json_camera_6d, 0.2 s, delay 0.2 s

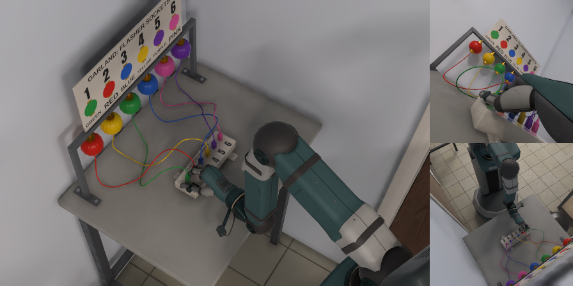R -59 91 1711, -61 -8 79, -36 -86 -36, 0, tips 58 44 115, 22 52 122, 6 34 76. Camera 1501, 1 -57 -82
{"arm": {"position": [-0.059, 0.091, 1.711], "rotation": [-0.711, 0.502, -0.492, -0.355, -0.861, -0.364], "gripper": 0.000, "thumb": [0.058, 0.044, 0.115], "index": [0.022, 0.052, 0.122], "middle": [0.006, 0.034, 0.076]}}

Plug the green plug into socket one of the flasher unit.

{"arm": {"position": [-0.025, 0.109, 1.681], "rotation": [-0.714, 0.499, -0.491, -0.362, -0.863, -0.352], "gripper": 0.000, "thumb": [0.067, 0.045, 0.112], "index": [0.021, 0.051, 0.122], "middle": [0.006, 0.034, 0.077]}}
